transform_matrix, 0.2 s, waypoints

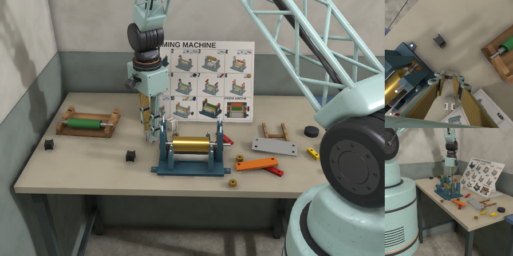R 479 -639 867, 0 -1 -100, 64 -77 1, 24. Base. Camera 319 509 1627, 1 -84 -55, -100 -2 1
matrix: 0.769 0.639 0.002 0.479 0.639 -0.769 -0.005 -0.639 -0.002 0.005 -1.000 0.867; gripper: 0.024
base: 0.000 0.000 0.000

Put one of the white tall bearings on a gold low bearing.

matrix: 0.788 0.615 0.002 0.478 0.615 -0.788 -0.006 -0.638 -0.002 0.006 -1.000 0.881; gripper: 0.015
